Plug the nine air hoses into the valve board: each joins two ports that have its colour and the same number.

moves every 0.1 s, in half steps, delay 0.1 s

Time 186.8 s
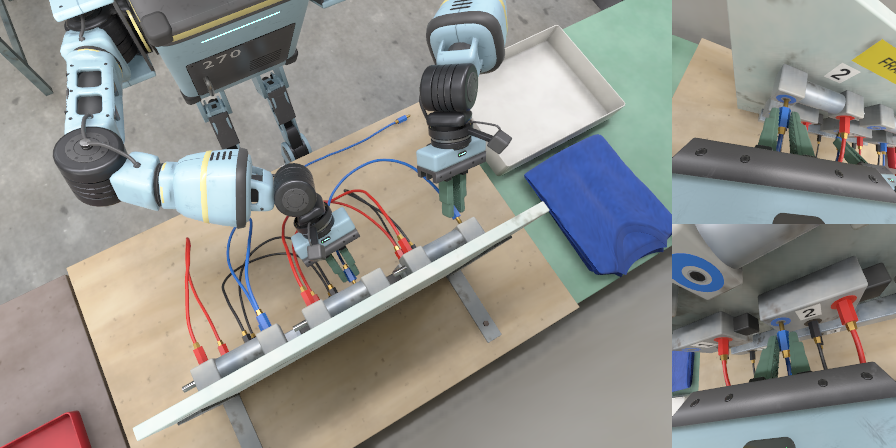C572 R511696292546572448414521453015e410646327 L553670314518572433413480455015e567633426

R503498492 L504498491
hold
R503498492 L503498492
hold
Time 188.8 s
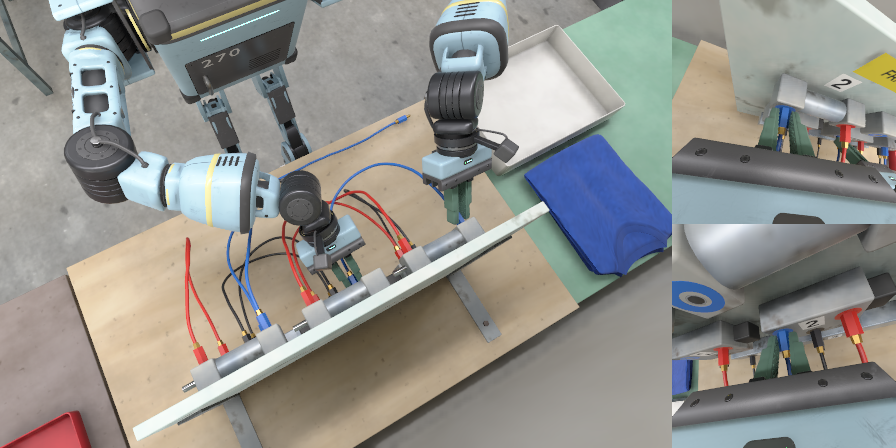C572 R512696289545573449414520453015e413648327 L555670312518573433413480455015e566634423

R518500461
R509498479493502496500 L500498493
R499498497498500496500 L499498497
R497498501
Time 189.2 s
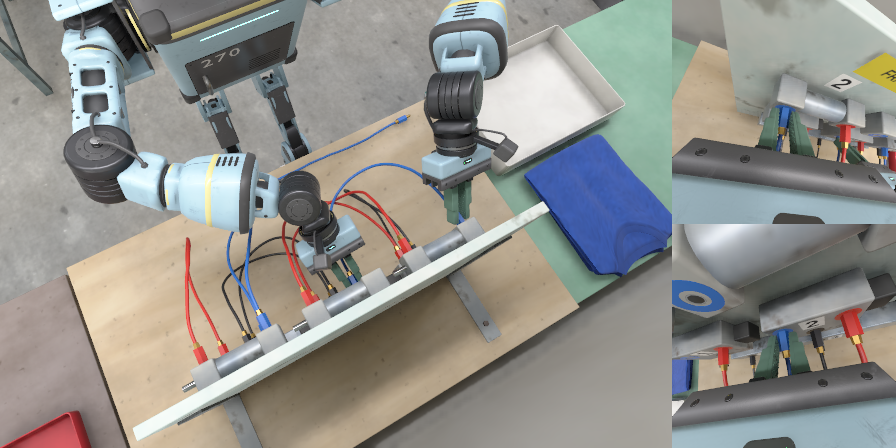C572 R512696289545573449414520453015e411647327 L555670312518572433413480455015e567634424

R499498502498500499500
hold
hold
L507498490
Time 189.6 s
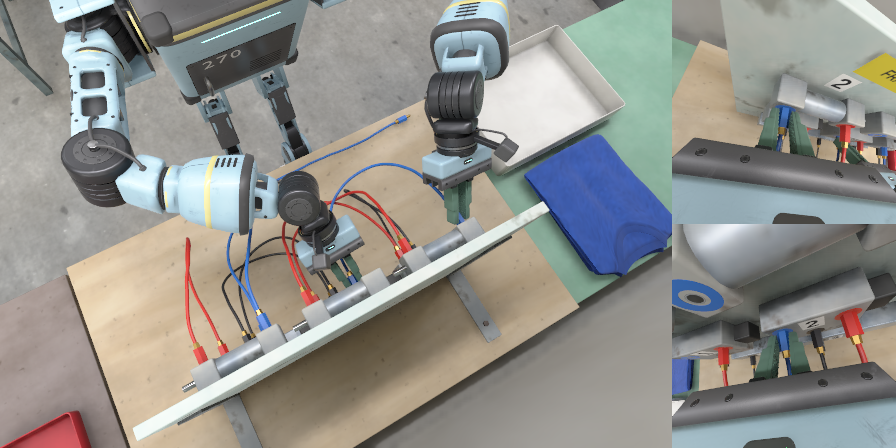C572 R512696289546572449414521453015e411647327 L555670312517572433413479455015e567634424

L511500483
L512500477495498497500
L516500472
L519500467492498497500
